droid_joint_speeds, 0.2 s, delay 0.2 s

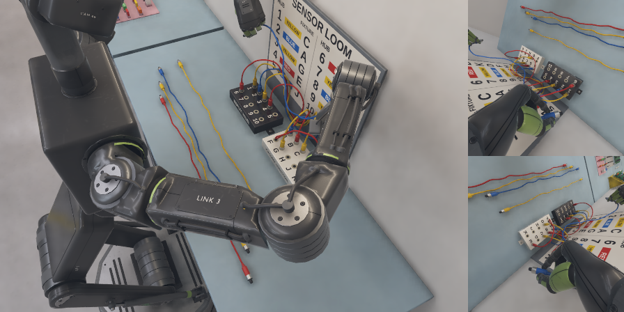R joints 115 48 -102 91 107 -76 -67, 531 -239 259, 42 -37 -83, -14 88 -46, 2, tips 19 34 124, 16 58 126, 7 45 63, -10 43 57, -22 41 52. L joints 124 47 -117 91 114 -70 -72, 532 260 256, 41 39 -82, 14 87 48, 2, tips 19 -34 125, 16 -59 126, 7 -44 65, -10 -43 58, -22 -41 52. Torso joints 437. Base. Camera 76 -614 896, 26 55 -79, 91 -42 0

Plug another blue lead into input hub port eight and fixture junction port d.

[-0.15, -0.35, -0.02, 0.02, -0.15, 0.37, 0.42, 1.00, 0.000, 0.000, 0.000, 0.000, 0.000, 0.000, 0.000, 0.000, 0.000, 0.000, 0.000, 0.000, 0.000, 0.000, 0.000, -0.11, -0.20, 0.00, 0.29, -0.13, 0.42, 0.51, 1.00, -0.003, 0.014, 0.006, -0.001, -0.009, 0.004, 0.000, 0.000, 0.000, 0.002, -0.006, -0.006, 0.000, 0.000, 0.000, -0.004, 0.000, 0.000, 0.00]
